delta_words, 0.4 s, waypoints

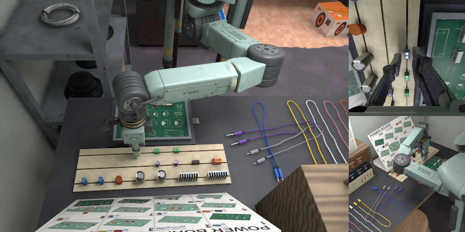R -70 642 349, 0 100 0, -8 0 100, 21. Base. Camera 694, 5 81 59, 100 -6 0

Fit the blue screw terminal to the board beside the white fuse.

R down 13 B500500500
